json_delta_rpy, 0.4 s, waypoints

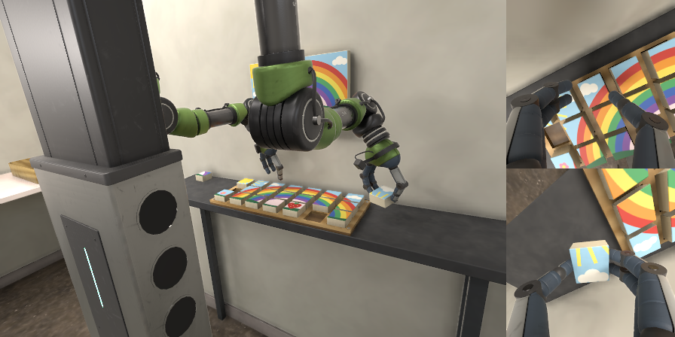R 438 -312 88, 17 -4 -98, 45 89 4, 45, tips 0 -31 145, 12 31 147, -12 31 146. L 500 66 86, 28 -4 -96, -52 -85 -11, 53, tips 0 35 146, 12 -34 147, -12 -35 147. Base. Camera -329 -454 408, 77 57 -29, 57 -82 -10

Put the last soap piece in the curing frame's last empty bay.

{"right": {"position": {"x": -2.9, "y": 129.8, "z": 0.1}, "rotation": {"roll": 15.8, "pitch": -8.3, "yaw": -39.0}, "grip": 0.24, "thumb": {"thumb_x": 0.0, "thumb_y": 12.7, "thumb_z": -3.1}, "index": {"index_x": 0.0, "index_y": -11.0, "index_z": -2.0}, "middle": {"middle_x": 0.0, "middle_y": -10.9, "middle_z": -2.0}}, "left": {"position": {"x": 6.6, "y": 103.9, "z": -0.8}, "rotation": {"roll": 16.2, "pitch": -3.0, "yaw": -38.2}, "thumb": {"thumb_x": 0.0, "thumb_y": -0.1, "thumb_z": 0.1}, "index": {"index_x": 0.0, "index_y": 0.3, "index_z": 0.0}, "middle": {"middle_x": 0.0, "middle_y": 0.2, "middle_z": 0.0}}, "base": {"forward": 0.1, "left": 0.0, "turn_left": 0.0}}
